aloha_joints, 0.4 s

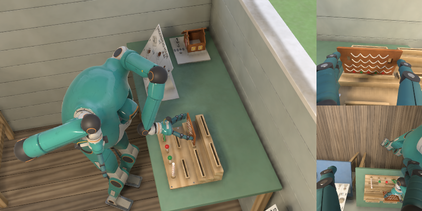R joints 81 134 -30 120 -42 111 82, 202 -398 1218, 0 0 -100, -59 81 0, 126, tips 0 -84 140, 12 83 141, -12 83 141. L joints 135 0 -125 109 -108 99 76, 460 40 973, 84 49 -22, 50 -86 0, 126, tips 0 76 145, 12 -74 147, -12 -74 147. Torso joints 463. Base. Camera 694 -1009 2422, -23 60 -76, 95 32 -3
[2.356, 0.008, -2.185, 1.896, -1.889, 1.735, 1.321, 1.00, 0.000, 0.076, 0.145, 0.012, -0.074, 0.147, -0.012, -0.074, 0.147, 1.412, 2.332, -0.523, 2.101, -0.728, 1.938, 1.425, 1.00, 0.000, -0.084, 0.140, 0.012, 0.083, 0.141, -0.012, 0.083, 0.141, 0.463, 0.000, 0.000, 0.000]

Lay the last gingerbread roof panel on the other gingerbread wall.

[2.353, 0.008, -2.186, 1.897, -1.893, 1.732, 1.322, 1.00, 0.000, 0.080, 0.142, 0.012, -0.080, 0.144, -0.012, -0.079, 0.144, 1.412, 2.332, -0.524, 2.101, -0.728, 1.938, 1.424, 1.00, 0.000, -0.084, 0.140, 0.012, 0.083, 0.141, -0.012, 0.083, 0.141, 0.463, 0.000, 0.000, 0.000]
